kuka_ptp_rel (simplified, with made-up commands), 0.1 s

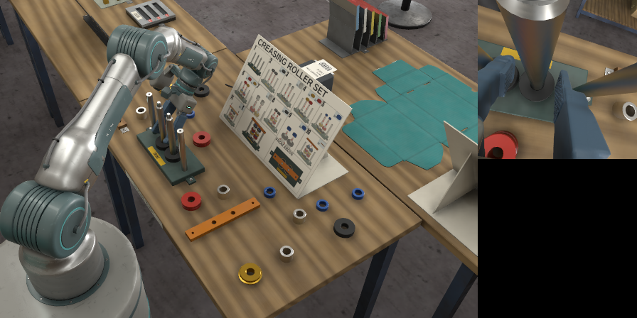R joints -24 65 66 23 83 26, 507 316 62, -64 13 -76, 20 98 0, 58. Torso joints 253. Base. Camera -122 -680 1111, 49 50 -71, 72 -70 0

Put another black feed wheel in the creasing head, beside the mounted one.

PTP_REL {A1 0.77, A2 0.48, A3 -4.65, A4 -0.45, A5 4.11, A6 0.94}
GRIP(58.3)
